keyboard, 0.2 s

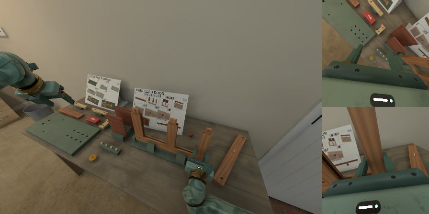R 205 498 311, 39 0 92, 92 -1 -39, 42. L -440 264 395, -10 86 49, 98 0 20, 72. Base. Head 0 36. Camera 643, 0 59 81, 100 0 0

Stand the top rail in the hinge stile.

R> w1 z22
